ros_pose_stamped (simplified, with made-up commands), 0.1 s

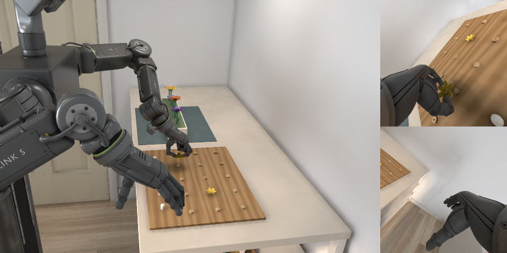R 360 -441 286, 0 0 -100, 100 0 0, 81, tips 13 -10 103, 18 89 104, 3 90 105, -11 90 102, -24 88 86. L 450 139 41, 0 1 -100, -99 15 0, 16, tips 14 -19 91, 14 -58 92, 6 -37 56, -8 -34 51, -18 -34 46. Base. Camera 376 -924 661, 9 90 -42, 100 -8 4
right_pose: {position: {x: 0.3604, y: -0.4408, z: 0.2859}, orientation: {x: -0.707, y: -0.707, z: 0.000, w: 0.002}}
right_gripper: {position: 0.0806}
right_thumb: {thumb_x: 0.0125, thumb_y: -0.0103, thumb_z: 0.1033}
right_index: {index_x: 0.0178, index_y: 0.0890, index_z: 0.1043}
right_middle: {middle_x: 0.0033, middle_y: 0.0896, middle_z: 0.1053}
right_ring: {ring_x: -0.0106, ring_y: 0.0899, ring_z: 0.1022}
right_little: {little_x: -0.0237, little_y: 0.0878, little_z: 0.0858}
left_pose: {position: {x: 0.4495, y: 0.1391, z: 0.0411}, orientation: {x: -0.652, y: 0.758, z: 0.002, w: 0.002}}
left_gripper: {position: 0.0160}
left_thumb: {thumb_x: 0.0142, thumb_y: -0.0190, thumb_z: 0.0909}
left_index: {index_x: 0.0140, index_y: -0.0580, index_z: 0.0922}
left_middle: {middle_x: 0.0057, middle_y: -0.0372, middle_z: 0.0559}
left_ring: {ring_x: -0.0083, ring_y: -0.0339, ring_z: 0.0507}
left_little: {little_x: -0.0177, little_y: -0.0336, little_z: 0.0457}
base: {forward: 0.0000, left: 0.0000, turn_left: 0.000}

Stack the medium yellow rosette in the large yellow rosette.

right_pose: {position: {x: 0.3602, y: -0.4406, z: 0.2859}, orientation: {x: -0.707, y: -0.707, z: 0.000, w: 0.001}}
left_pose: {position: {x: 0.4475, y: 0.1841, z: 0.0827}, orientation: {x: -0.660, y: 0.751, z: 0.002, w: 0.000}}
left_gripper: {position: 0.0013}
left_thumb: {thumb_x: 0.0141, thumb_y: -0.0218, thumb_z: 0.0896}
left_index: {index_x: 0.0144, index_y: -0.0530, index_z: 0.0905}
left_middle: {middle_x: 0.0057, middle_y: -0.0370, middle_z: 0.0560}
left_ring: {ring_x: -0.0089, ring_y: -0.0344, ring_z: 0.0504}
left_little: {little_x: -0.0174, little_y: -0.0340, little_z: 0.0456}
